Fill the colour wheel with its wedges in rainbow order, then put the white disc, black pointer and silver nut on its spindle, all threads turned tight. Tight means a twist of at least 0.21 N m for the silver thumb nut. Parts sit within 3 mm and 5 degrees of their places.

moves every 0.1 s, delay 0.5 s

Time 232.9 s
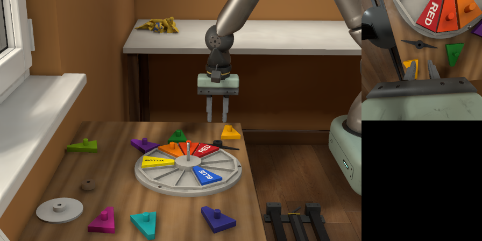C521 R533642593500600500400500496031e581509574

hold
hold
hold
hold
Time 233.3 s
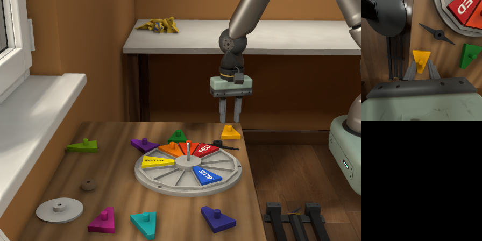C521 R539645599500600499402500478031e582509578

hold
R500500501
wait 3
R499506501
R498512502
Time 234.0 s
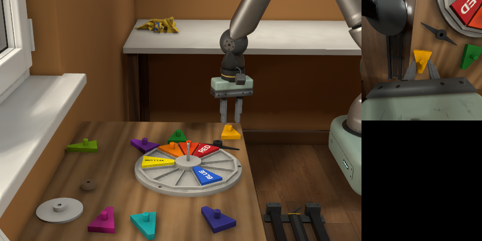C521 R540645599500600500403500477031e582509578

R499513501
R500511500
R500509500
R500505500
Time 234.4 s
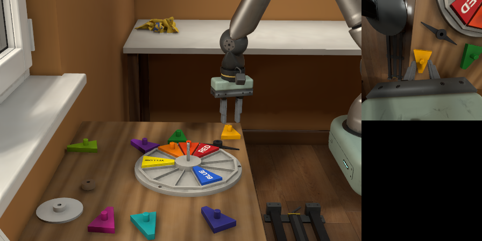C521 R539646600500600500403499477031e582510579

R500502500
hold
R500500500
R500500500500500500469
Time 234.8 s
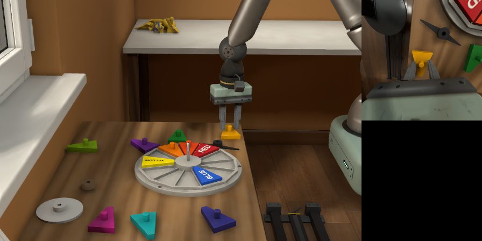C521 R539651600500600500403500477031e578513581

R500500500
hold
hold
hold
